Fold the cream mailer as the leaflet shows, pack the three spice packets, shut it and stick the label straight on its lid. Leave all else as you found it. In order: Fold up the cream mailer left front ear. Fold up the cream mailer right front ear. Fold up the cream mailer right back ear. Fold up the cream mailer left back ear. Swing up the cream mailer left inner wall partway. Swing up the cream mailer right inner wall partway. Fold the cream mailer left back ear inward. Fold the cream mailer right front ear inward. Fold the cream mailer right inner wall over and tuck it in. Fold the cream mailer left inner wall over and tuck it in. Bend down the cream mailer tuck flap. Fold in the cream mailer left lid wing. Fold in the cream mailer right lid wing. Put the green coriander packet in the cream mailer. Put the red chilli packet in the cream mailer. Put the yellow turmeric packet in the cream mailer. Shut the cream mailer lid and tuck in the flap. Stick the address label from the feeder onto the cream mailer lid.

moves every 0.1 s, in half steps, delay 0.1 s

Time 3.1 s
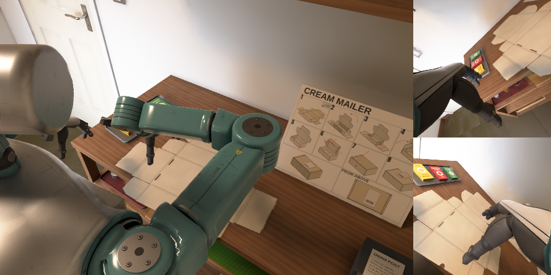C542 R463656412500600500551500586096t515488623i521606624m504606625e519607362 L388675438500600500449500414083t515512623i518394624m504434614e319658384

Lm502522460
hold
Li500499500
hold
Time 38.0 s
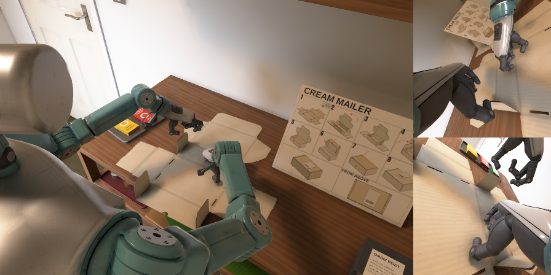C542 R496710436500600500467500595030t517515607i516578608m506544574e514655343 L474688465510598514401510495030t516484607i516422607m506456574e387653419

R474482454t499500500e526510460 L408496496500512500500
R464492440i500499500 L390510492500512500500
R466494444 L388510492500512500500
R480496466 L388512492498512500500
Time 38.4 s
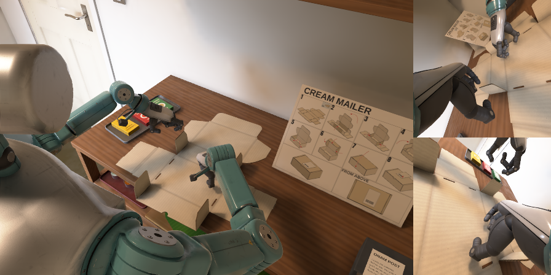C542 R490707425500600500468500595030t516516607i516578608m506544574e519658333 L453688464511598514401511503030t516484607i516422607m506456574e368657419

R492498488 L390514492498514500500
L396528498498512502500
L406546504500510502500
L428570510
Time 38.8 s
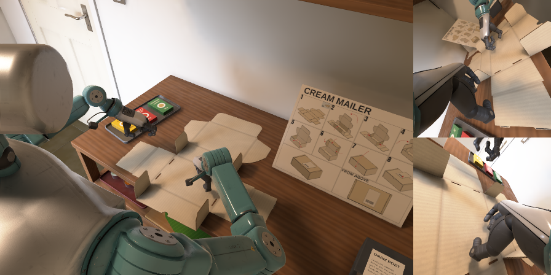C542 R489707423500600500468500595030t516516607i516578608m506544574e519659332 L431694463512598513401511512030t516484607i516422607m506456574e351657415

L450584516
L474560512
hold
L500502502
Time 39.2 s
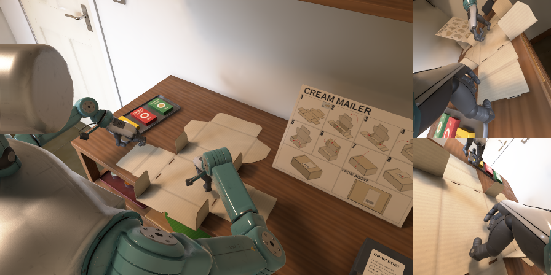C542 R489707423500600500467500595030t516516607i516578608m506544574e519659332 L424705465512598513401511512030t516484607i516422607m506456574e349659412

hold
hold
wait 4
L500498498
hold
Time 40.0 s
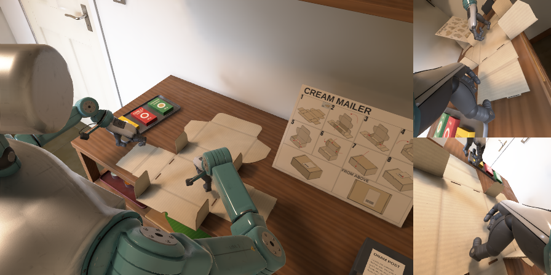C542 R489707423500600500467500595030t516516607i516578608m506544574e519659332 L424705465512598513401510512030t516484607i516422607m506456574e349659412

hold
hold
R500516500 L502516500
R502530498 L502532500
R502532498 L502536500
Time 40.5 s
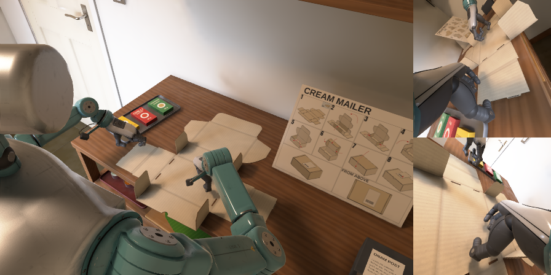C542 R489709423500600500467500595030t516516607i516578608m506544574e518659332 L425707465512599513401510512030t516484607i516422607m506456574e350660412

R500524500 L502528500
R498514500 L506516496
Rt500501500 L510506494
L512502494
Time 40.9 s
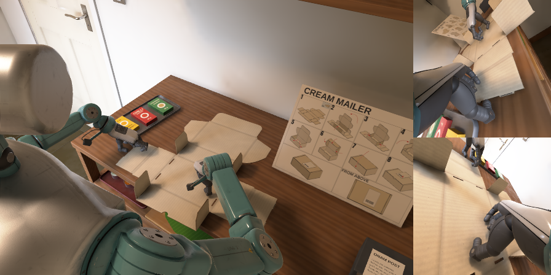C542 R489712423500600500468500595030t515516607i516578608m506544574e518660332 L425712464512598513401510512030t516484607i516422607m506456574e351661411

L512500494
Rt501500500 L512500496t500499500
Ri500501500 L510498496
L508492496
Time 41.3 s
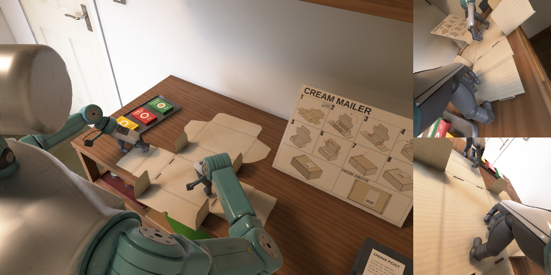C542 R489712423500600500468500595029t515516607i516577607m506544574e518660332 L426712464511598513401510512032t515486608i516422607m506456574e351661411

L506484498t502497498
L508476498
L512468496t503496498
Rt502500500 L518460490
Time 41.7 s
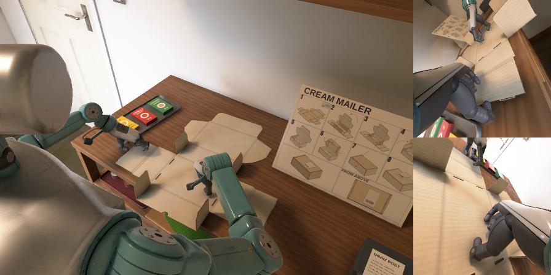C542 R489712423500600500468500595030t515516607i516578607m506544574e518660332 L427708464511598513401510512031t515485608i516422607m506456574e350660412

L524456486t503496498
Ri500500501 L532456482
L538458478t503497498
L546466474t503497498
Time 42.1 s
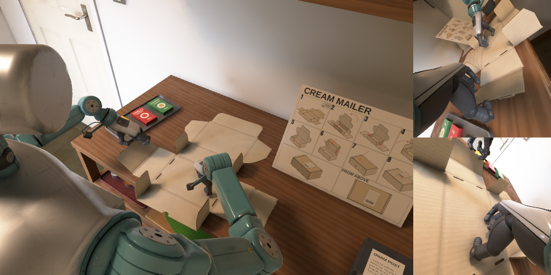C542 R489712423500600500467500595029t515516607i516578607m506544574e518660332 L429700462511598513401510512030t515484607i516422607m506456574e350659413

L550476472
L552488470
L550496470t501500499
Rt502499500 L544506474t500502500
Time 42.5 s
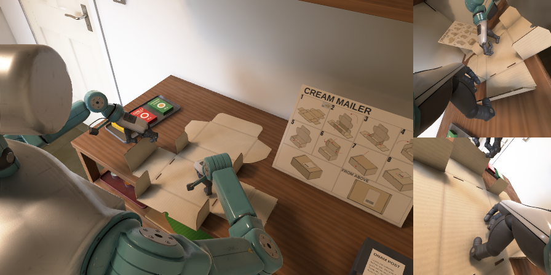C542 R489712423500600501467499595029t516516607i516578607m506544574e518660332 L440693456511598513401510512026t517480605i516422607m506456574e356660414

Ri499501501 L538512478
L528514484t500504501
L518516490t499504501
L508514496t499505501
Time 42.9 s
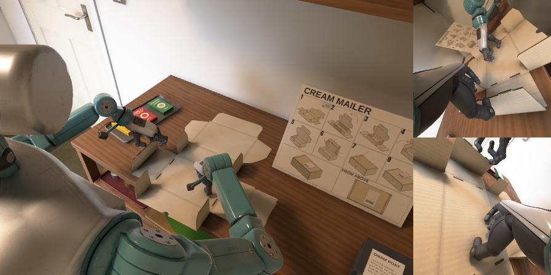C542 R489712423500600501467499595029t516516607i516578608m506544574e518660332 L446694452512598513401510512026t517481606i516422607m506456574e359661414

L498510500
Rt503499501 L476506514t499505501
L456502528t499505501
L444508534
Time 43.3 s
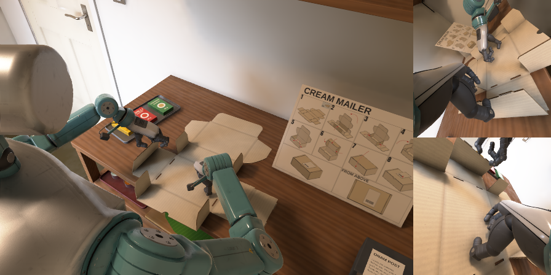C542 R489712423500600501467499594029t516516607i516578608m506544574e518660332 L445693453512598513401510512028t516483607i516422607m506456574e357660414

Rt503499500 L444518534t500504500
L452524530
R498508500 L462522524
R498484498 L466508522
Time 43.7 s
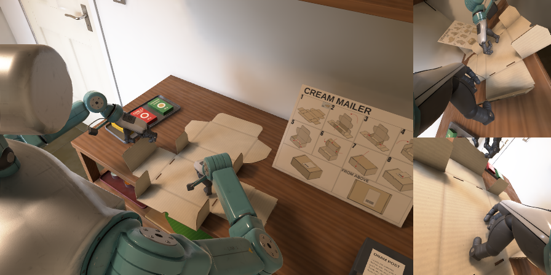C542 R489712423500600501467499594029t516516607i516577608m506544574e518660332 L434695459511599513401510512032t515486607i516422607m506456574e351659414

R504456496500498500500 L470488520t501499499
R534436488508490496500t499500500i500500499 L488462506t500498499
R562440476516480492500t498500500 L514444490
R564454472516480492500t498500500 L534450478500496500500
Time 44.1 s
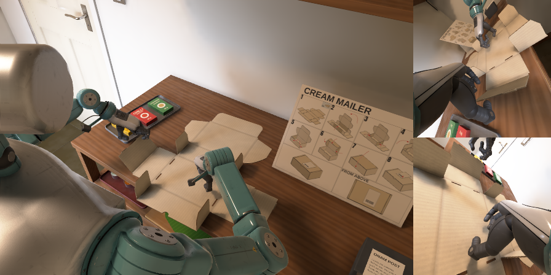C542 R491704422501600502464498593030t518516607i516578608m506544574e522658330 L430693462512598513401510512031t516485607i516422607m506456574e349657415

R550464478514484492500 L544464472500492500500
R540470484510486494500t499500500 L544474468498492500500
R536474486508486496500 L542476470500492500500
R524484490506492498500 L528484480500494500500
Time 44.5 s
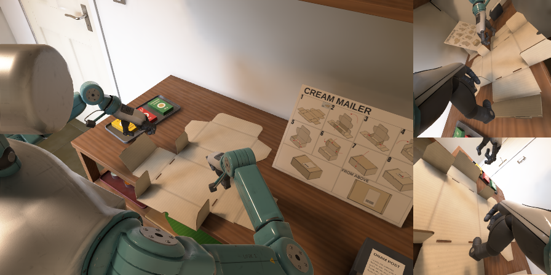C542 R503696418506599513452491587030t516516607i516578607m506544574e530653322 L438684457511599513401510508030t516484607i516422607m506456574e353656416

R510494496
hold
hold
hold
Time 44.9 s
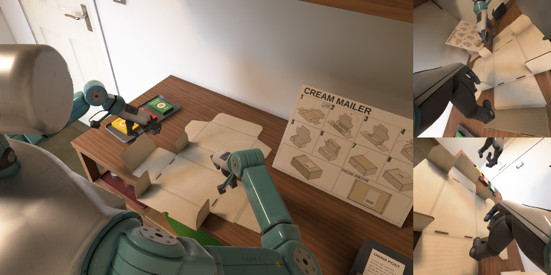C542 R506694417506598516449489585030t516516607i516578607m506544574e532651319 L441682454511599513401510505030t516484607i516422607m506456574e354657416

hold
R518498488500498500500 L524510488
R538496478500496500500 L548518476
R548494472500496500500 L562522470
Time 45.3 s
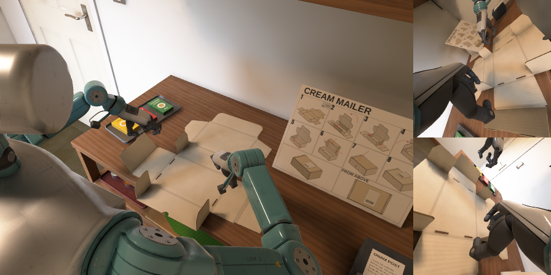C542 R509693415506598516448489585030t516516607i516578607m506544574e534650317 L444683453511599513401510506030t516484607i516422607m506456574e358658416

R550494468500496500500 L560522472
R564492460500496500500 L550532470496494502500
R582494450500494500500 L544542468492488504500
R588510446498494500500 L542548466492486506500
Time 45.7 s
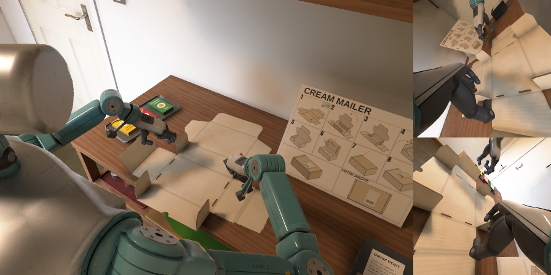C542 R521692408506598517446489583030t516516607i516578607m506544574e538645308 L456689446509599511400509502030t516484607i516422607m506456574e367662413

R580532450498494500500 L542548468492486506500
R564562462 L542548470490486506500
R546578472 L540548468490486506500
R524556486 L540548466490488508500
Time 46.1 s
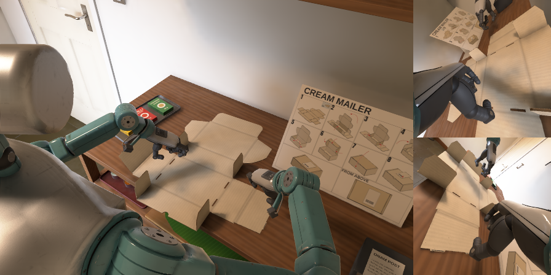C542 R536701398505599516443490581030t516516607i516578607m506544574e538646303 L465699439504600505400504492030t516484607i516422607m506456574e375666409

R508522496 L538546468492488506500
L524528482494492504500
hold
hold
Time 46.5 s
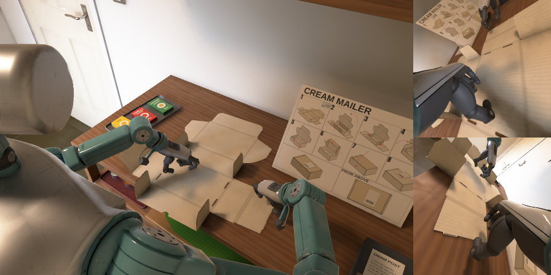C542 R538706397505599516443490582030t516516607i516578607m506544574e538647303 L471707434499600499401499485030t516484607i516422607m506456574e381667406

L500500500
hold
hold
hold
R502516496 L502516500
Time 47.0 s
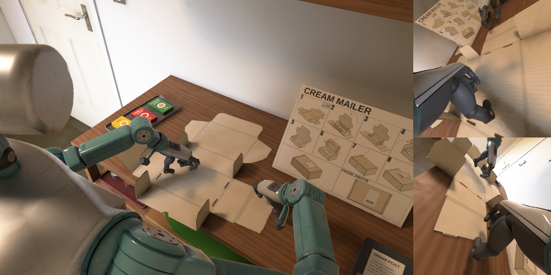C542 R538705397505599516443490582030t516516607i516578607m506544574e538647303 L471707434500600500401500485030t516484607i516422607m506456574e381667406

R502530494500502500500 L506530500500502500500
R502534496 L504532498
R500528498e496506502 L502524500
R494516502e498502504 L500514500
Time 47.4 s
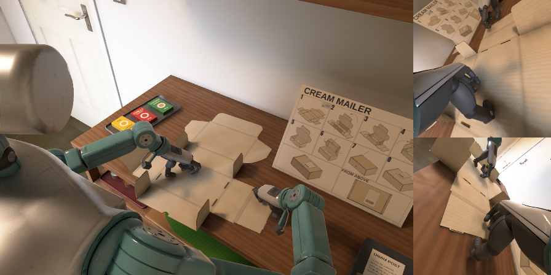C542 R539712396505599516444490582030t516516607i516578607m506544574e536649303 L472712434500600500401500486030t516484607i516423607m506456574e382668405

R490506506e500500504
R488502510 L500510500500500500500
R488502508
R492500506
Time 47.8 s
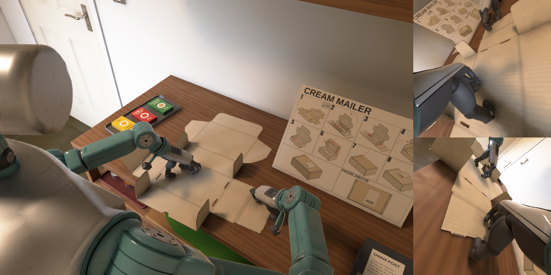C542 R537712397506599516444490582031t515515607i516578607m506544574e536649304 L472712434500600500401500486030t516484607i516423607m506456574e382668405

hold
R496494504t501502499 Li500499501
R496484504t502502499
R494474506
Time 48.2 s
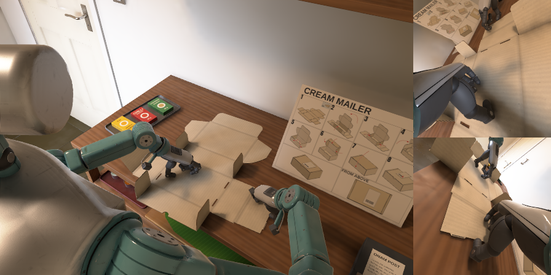C542 R537711397506599516444490582031t515515608i516578607m506544574e536649304 L472712434500600500401500486030t516484607i516423607m506456574e382668405

R490468508t502503499
R486460510 Lt501500500
R480456514
R472456518t502503498
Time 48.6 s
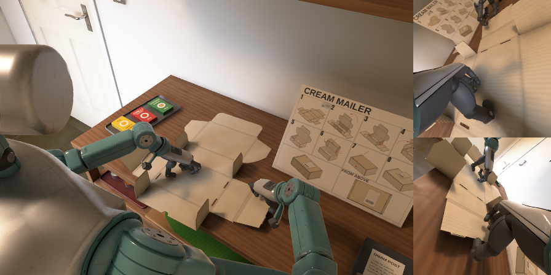C542 R535704398506599516444490582031t515515608i516578607m506544574e538647303 L472712434500600500401500486029t515484607i516423607m506456574e382668405

R464458522t502503498 Lt501500500
R458464526
R454474530t502502499 Li499498501
R450486532
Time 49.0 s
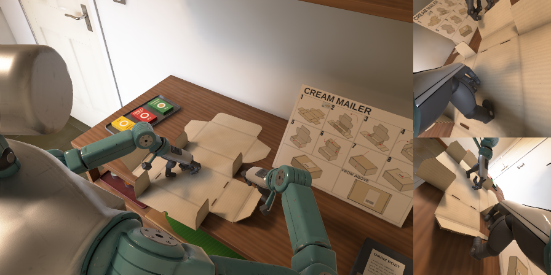C542 R528694403506599516444490582028t516518606i516578607m506544574e539645306 L472712434500600500401500486029t515484607i516423607m506456574e382668405

R450496532 Lt502500500
R454508528t501499500
R464516524t500498500
R474518518
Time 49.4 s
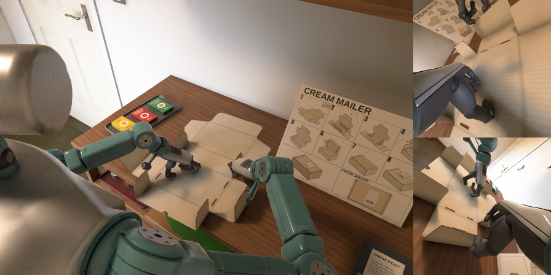C542 R518693409506599516444490582027t518519606i516578607m506544574e537647312 L472712434500600500401500486029t516483607i516422607m506456574e382668405

R484518512t499497501
R494516504t499496501
R504514498 Lt502501501
R524508486t498495501
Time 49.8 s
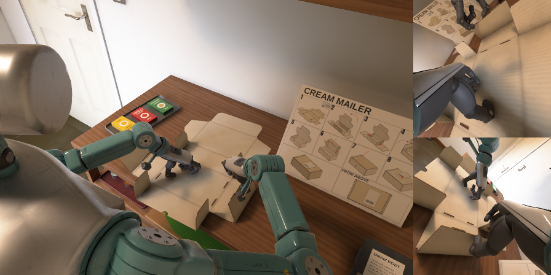C542 R516694410506599516444490582027t517519606i516578607m506544574e536648313 L472712434500600500401500486029t516483607i516422607m506456574e382668405

R546504474t498494501
R558510466t498494501
R558520466t498495500
R548524470t499497500
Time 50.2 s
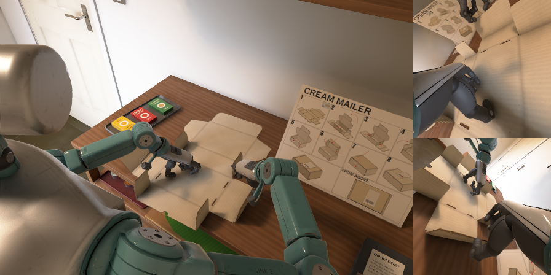C542 R526694404506599516444490582032t515514607i516578607m506544574e539645307 L472712434500600500401500486029t516484607i516423607m506456574e382668405

R540522476 L500506498
R536508480t501499500 L500482498t502501500i499498501
R532490482t501502499 L496454502500500500500
R512462494t501503499 L482430524506506496500t499500500
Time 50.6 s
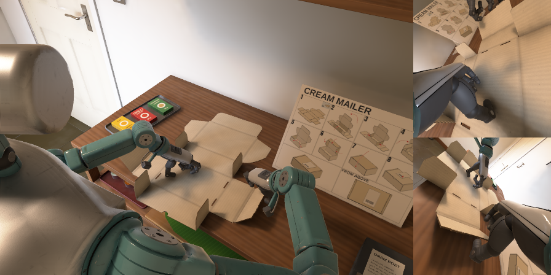C542 R533696400505599516444490582033t515513608i516578607m506544574e539645304 L472710434500600500401500486031t517484607i516421608m506456574e382668405

R486444508 L464426544510514492500i500501499
R464450520500504500500 L462440546510514492500
R454464524500508500500e504492516 L470454536508512496500
R450474526500510500500e500496520 L478462528506510496500i500501500
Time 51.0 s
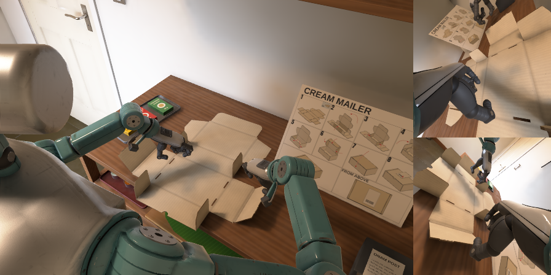C542 R528686403506599516446490584030t516516607i516578607m506544574e541641305 L465695442505600507400505495030t516484607i516422608m506456574e375663412

R454476524500510500500 L476460532506510496500
R470484516 L466448542508512494500
R488494506 L462440546510514492500
L474456534508510494500
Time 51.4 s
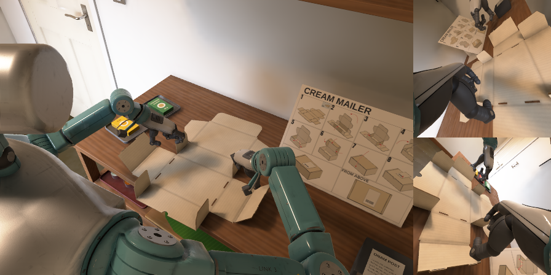C542 R521682406507599516450490586030t516516607i516578607m506544574e541641308 L459684451510599512401510504030t516484607i516422608m506456574e369658417

hold
hold
hold
hold
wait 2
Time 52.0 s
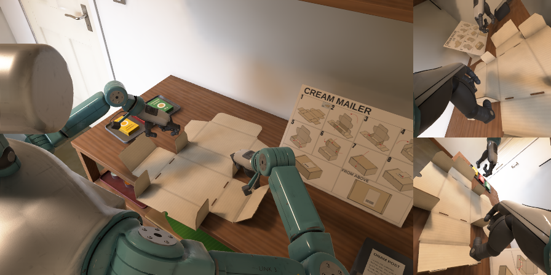C542 R521682406507599516450490586030t516516607i516578607m506544574e541641308 L457682452511598513401511506030t516484607i516422608m506456574e368657418

Lt500501503i500497505m500500504
Lt502508512i501488514m499495523
Lt501518516i502478516m498472544
Lt500524511i504477509m497448543
Lt498519504i505487502m497449526
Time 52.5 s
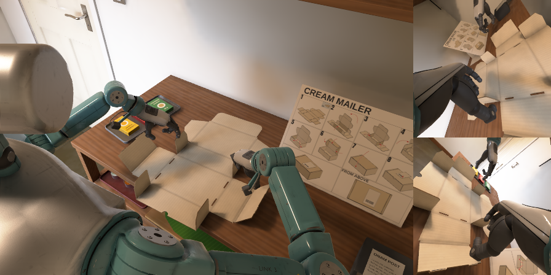C542 R521682406507599516450490586030t516516607i516578607m506544574e541641308 L457682452511598513401511506071t517501623i518399624m503432618e368657418

Lt500510500i504495500m501467508
Lt499504500i502499500m501482500
hold
hold
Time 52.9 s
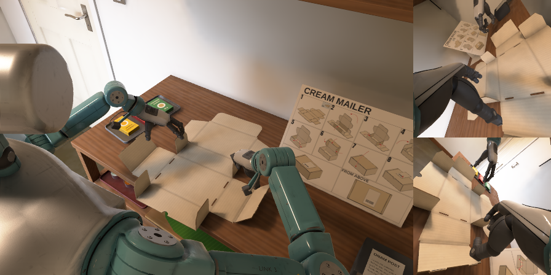C542 R521682406507599516450490586030t516516607i516578607m506544574e541641308 L457682452511598513401511506096t516512623i521394624m504395625e368657418

Lt499500500
Rt501499502i500501503m500500501
Rt502494510i500508512m499502515
Rt502485516i502519517m498516537
Rt498477514i503523512m498548547
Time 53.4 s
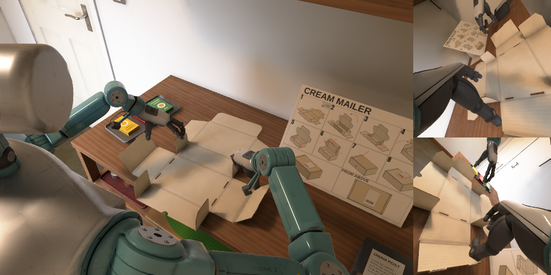C542 R521682406507599516450490586043t518509617i516589620m505546592e541641308 L457682452511598513401511506096t515512623i521394624m504394625e368657418

Rt498480506i505514505m499558533
Rt500488501m500539513
Rt500494499i503503500m500521501
Rt499497499m500509499
